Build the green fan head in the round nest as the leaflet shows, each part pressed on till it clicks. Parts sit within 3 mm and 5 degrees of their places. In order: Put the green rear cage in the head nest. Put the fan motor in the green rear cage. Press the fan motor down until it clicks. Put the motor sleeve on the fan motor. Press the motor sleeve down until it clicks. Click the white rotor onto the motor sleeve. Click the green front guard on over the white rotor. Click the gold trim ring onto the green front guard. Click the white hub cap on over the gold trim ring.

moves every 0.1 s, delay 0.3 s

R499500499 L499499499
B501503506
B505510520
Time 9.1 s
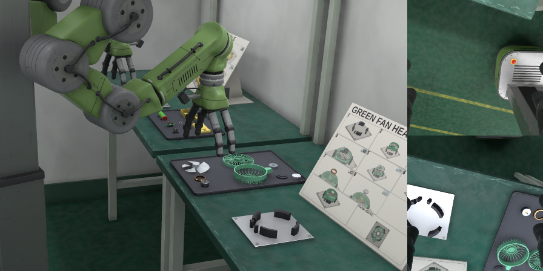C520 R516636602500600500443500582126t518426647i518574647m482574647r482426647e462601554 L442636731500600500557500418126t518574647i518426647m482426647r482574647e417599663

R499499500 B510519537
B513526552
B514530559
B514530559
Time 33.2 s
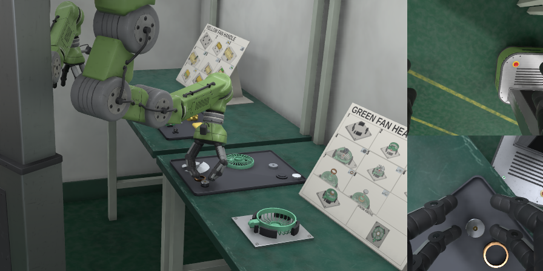C520 R515678642488591460404500529028t519477646i518521646m482521646r482479645e477616605 L398650752500600500577500436126t518574647i518426647m482426647r482574647e392613680

hold
hold
hold
R501500499t500506500i500495500m500495500r500504500
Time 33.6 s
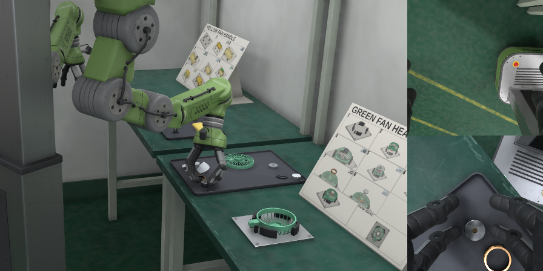C520 R515681642488591460404500529031t519477647i518523646m482523646r482477646e477619605 L398649752500600500577500436126t518574647i518426647m482426647r482574647e392613680

R501501499
Rt500506500i500495500m500495500r500504500
Rt500504500i500495500m500495500r500504500
Ri500496500m500496500r500504500
Rt500501500i500499500m500499500r500501500
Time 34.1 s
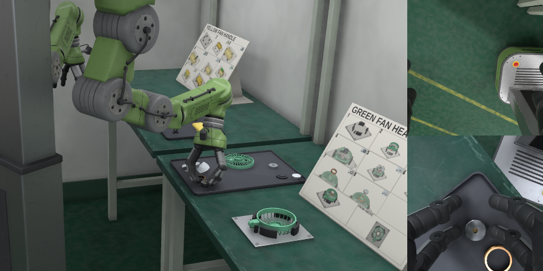C520 R515681642488591460404500529022t519482647i518520647m482520647r482479646e477619605 L398649752500600500577500436126t518574647i518426647m482426647r482574647e392613680

Rt500504498i500496498m500494498r500505498
R500499499t500500499i500499500m500497500r500505500
R500493499t500499500m500496499
R501486498t500498501r500506500
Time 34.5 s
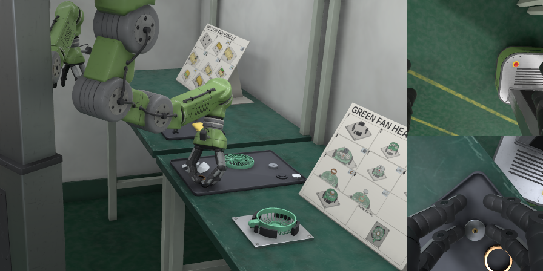C520 R515681642488591460404500529015t519485647i518516647m482518647r482481647e477619605 L398649752500600500577500436126t518574647i518426647m482426647r482574647e392613680

R506481494m500495499r500506499
R514480489m500494498r500507498
R525485482r500507498
R535492474m500493498r500507498
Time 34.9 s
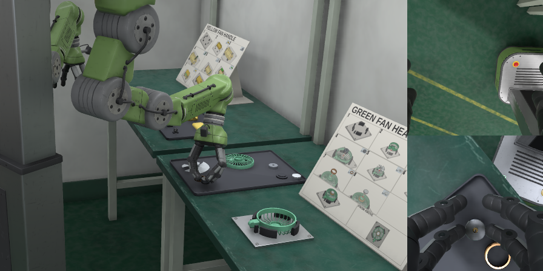C520 R515677642488591460404500529015t519485646i518515646m482518647r482482648e477617605 L398650752500600500577500436126t518574647i518426647m482426647r482574647e392613680

R539494469m500492498r500508497
R538494467
R536493464m500491498r500509497
R533492462m500490497r500509497e512502495
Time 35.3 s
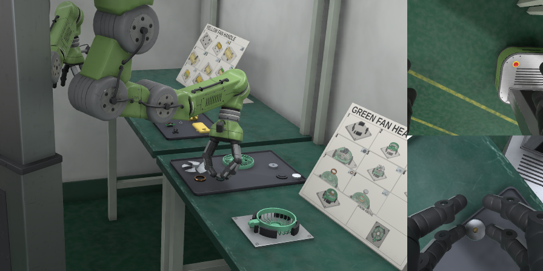C520 R530672632487591460404499530015t519485647i518515647m482518647r482482648e482612604 L398650752500600500577500436126t518574647i518426647m482426647r482574647e392613680

R529492461e511504493
R526494458m500489497r500510497e509502492
R523496456m500489496e508501491
R520498454m500488496r500511496e507503490
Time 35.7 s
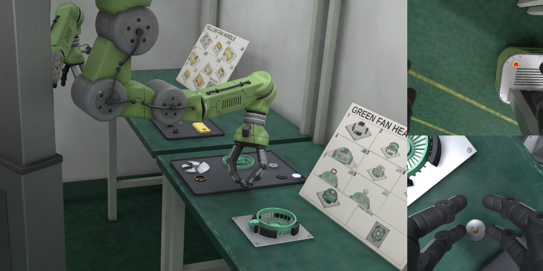C520 R545669617487591460405499530015t519485647i518515647m482518648r482483647e487612602 L398649752500600500577500436126t518574647i518426647m482426647r482574647e392613680

R518501452
R515503453m500488496r500512496
R511509460m500487495
R508516469r500513495
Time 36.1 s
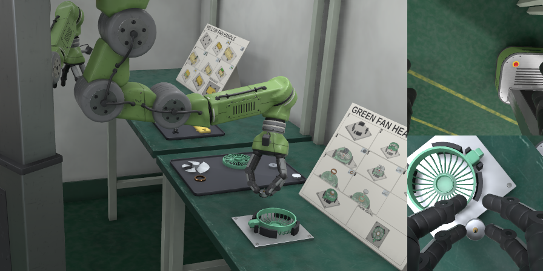C520 R555668598487591460404499530015t519485647i518515647m482518648r482482647e490613598 L398649752500600500577500436126t518574647i518426647m482426647r482574647e392613680

R505519481m500486495
R502518492m500486495
R500511498r500514494
Rm500485494
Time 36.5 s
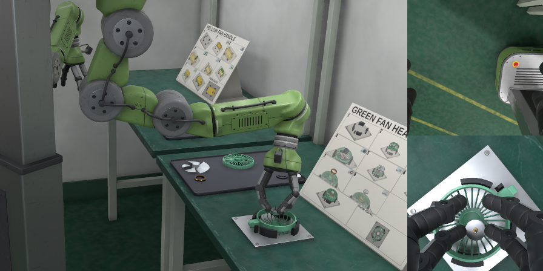C520 R559674584487591460404499530015t519485647i518515647m482517647r482482647e492617595 L398649752500600500577500436126t518574647i518426647m482426647r482574647e392613680

Rr500515494
hold
Rm500484494
R499501500r500516494
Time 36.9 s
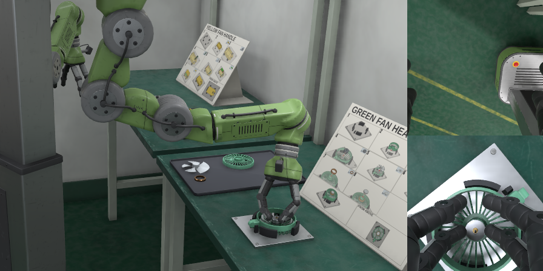C520 R560677584488591460404500529015t519485647i518515647m482517647r482482647e492619594 L398649752500600500577500436126t518574647i518426647m482426647r482574647e392613680

R499502501m500484493
R499503501m500483493r500517494
R499504500
R499504499
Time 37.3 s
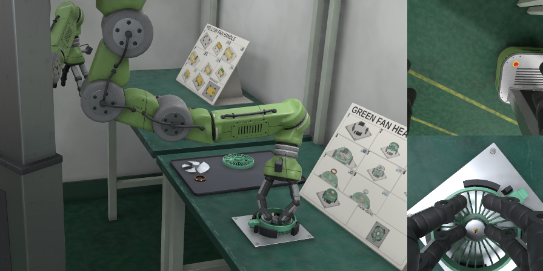C520 R559677584488591460404500529015t519485647i518515647m482517647r482482647e492619595 L398649752500600500577500436126t518574647i518426647m482426647r482574647e392613680

Rt500497500i500503500m500486494r500515494
R500501499t500494500i500506500m500490494r500511494e501497500
Ri500506500m500491494r500510494
Rr500509495
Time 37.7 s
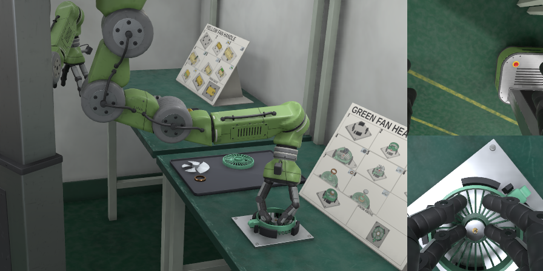C520 R559679584488591460404500529015t519484647i518516647m482517647r482482647e491620595 L398649752500600500577500436126t518574647i518426647m482426647r482574647e392613680

Rm500492496r500508496
hold
Rm500493497r500507497
Rm500494498
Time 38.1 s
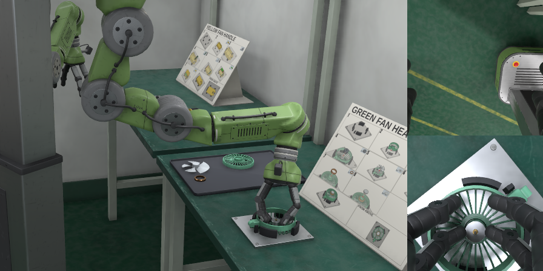C520 R560679584488591460404500529026t519479647i518521647m482518645r482482645e492619595 L398649752500600500577500436126t518574647i518426647m482426647r482574647e392613680

Rr500506498
Rm500495499r500505499
Rm500496499
Rm500496500r500504500
Rm500497500r500503500
Rm500497500
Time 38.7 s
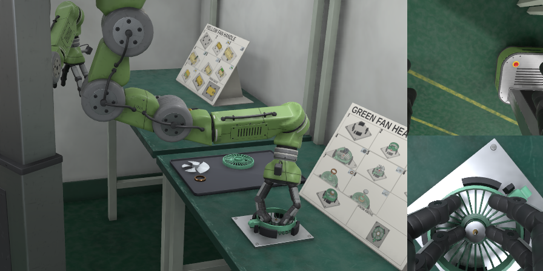C520 R560679584488591460404500529027t519479647i518522647m482518645r482482645e492619595 L398649752500600500577500436126t518574647i518426647m482426647r482574647e392613680

Rm500498500r500502499
Rm500499500
Rr500501500
Rm500499500
